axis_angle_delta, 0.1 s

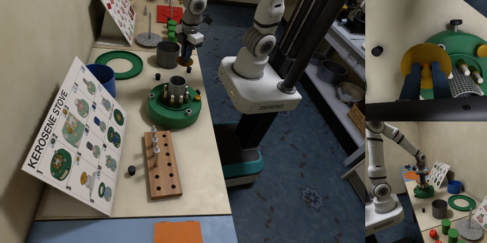R 408 48 194, 0 -1 -100, -47 88 -1, 15. Base. Camera 683 845 722, -25 -63 -73, -96 23 13

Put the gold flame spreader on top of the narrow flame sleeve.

position: 2.7 5.3 2.4; rotation: 0.44 0.05 -0.90 1.1; gripper: 0.0
base: 0.0 0.0 0.0
